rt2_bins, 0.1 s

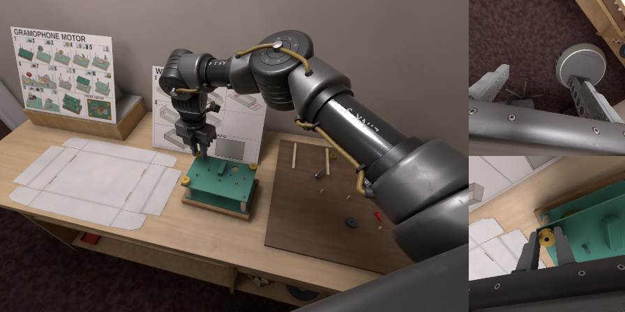R 622 -57 114, 0 0 -100, -69 -72 0, 23. L 295 458 311, 0 0 -100, 0 -100 0, 110. Base. Head -17 48. Camera 125 -23 647, 64 -19 -75, -29 -96 0

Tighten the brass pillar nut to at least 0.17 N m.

0 128 128 128 128 128 87 216 128 128 128 128 128 128 0 128 128 128 128 128
